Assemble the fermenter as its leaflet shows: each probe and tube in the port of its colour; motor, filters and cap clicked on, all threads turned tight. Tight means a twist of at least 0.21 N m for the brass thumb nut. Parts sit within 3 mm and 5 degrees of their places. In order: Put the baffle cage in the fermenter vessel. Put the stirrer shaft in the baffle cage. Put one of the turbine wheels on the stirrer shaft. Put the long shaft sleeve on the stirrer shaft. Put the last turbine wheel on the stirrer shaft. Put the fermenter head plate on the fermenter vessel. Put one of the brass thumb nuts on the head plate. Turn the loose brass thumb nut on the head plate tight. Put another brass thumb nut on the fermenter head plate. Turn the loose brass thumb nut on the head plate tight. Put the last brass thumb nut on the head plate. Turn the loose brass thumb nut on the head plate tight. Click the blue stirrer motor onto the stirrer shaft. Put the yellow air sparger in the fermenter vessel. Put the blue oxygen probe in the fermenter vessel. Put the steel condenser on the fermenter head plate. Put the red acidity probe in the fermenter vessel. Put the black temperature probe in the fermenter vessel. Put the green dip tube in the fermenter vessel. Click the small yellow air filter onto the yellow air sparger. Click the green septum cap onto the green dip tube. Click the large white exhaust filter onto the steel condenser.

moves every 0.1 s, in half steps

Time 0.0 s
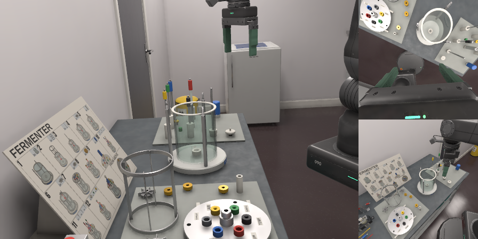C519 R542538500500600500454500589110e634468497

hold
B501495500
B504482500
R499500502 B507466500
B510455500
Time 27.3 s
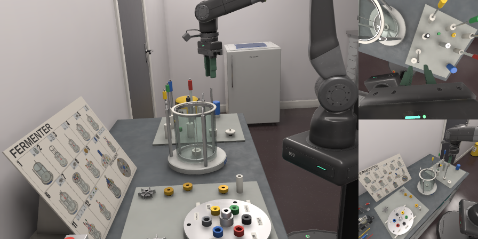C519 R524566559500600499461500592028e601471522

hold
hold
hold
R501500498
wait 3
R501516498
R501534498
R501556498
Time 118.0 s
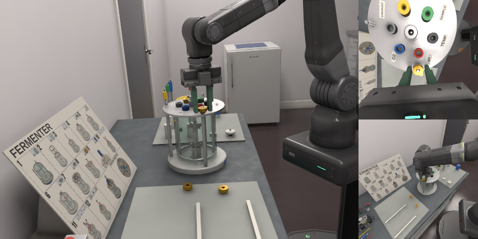C519 R512576487500600500594500533033e591474503

R502500501500390500500
R502500501500390500500
R502498501500390500500
R502498501500390500500
R502498501500390500500
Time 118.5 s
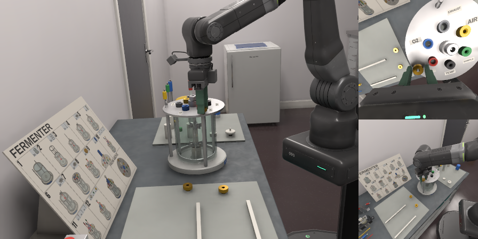C519 R512576487500600500520500598033e592474503

R502500501500390500500
R502500501500390500500
R502500501500390500500
R502498501500390500500
R502498501500390500500
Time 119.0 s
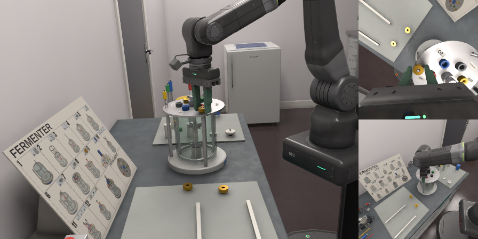C519 R512576487500600500427500568033e591474503

R502498501500390500500
R500498500500390500500
R500500500500388500500
R502500501500388500500
R502498501499390502500
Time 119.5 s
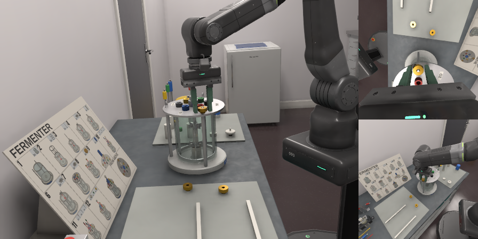C519 R512577487500600500404500472033e591474503

R502498501499390502500
R502498501500390500500
R503500499500390500500
R503500499500390500500
R502498501500394500500
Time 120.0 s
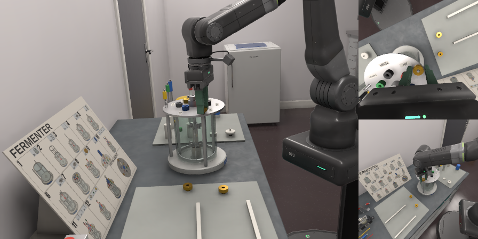C519 R512577487500600500474500403033e591474503

R502498501500410500500
R502498501500432500490
R502498501500464500500
R502498501499488502500
R502500501
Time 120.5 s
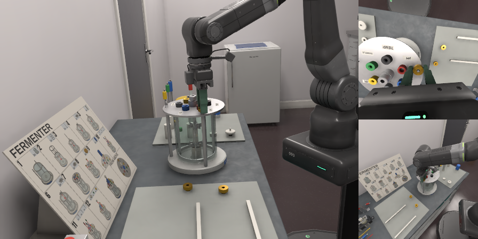C519 R512576487500600500515500401027e591474503

hold
hold
R502500501500504500494
R502500501500526500500
R502500501500552500500
R502500501500578500500
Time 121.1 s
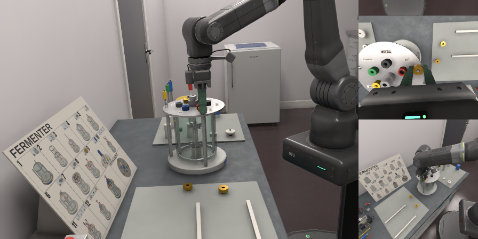C519 R512576487500600500502500400027e592474503

R502500501500598500500
R502500501500608500500
R502500501498610499500
R502500501498612499500
R502500501500612500500
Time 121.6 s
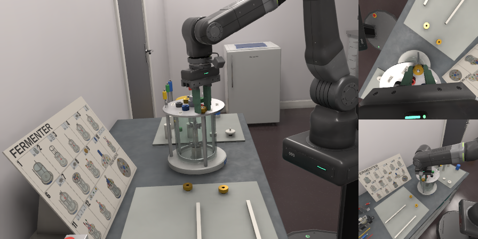C519 R512576487500600500415500448027e591474503

R502500501500610500500
R502500501500610500500
R502500501500610500500
R502500501500610500500
R504500501500610500500
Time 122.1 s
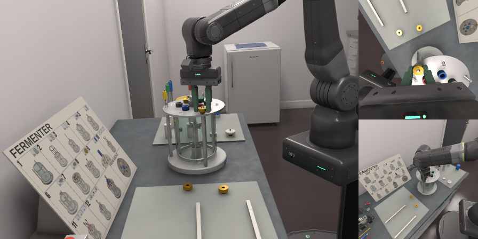C519 R511576487500600500407500536027e591474503

R504500501500610500500
R504500501500610500500
R504500501500610500500
R504500501500610500500
R504500501500612500500
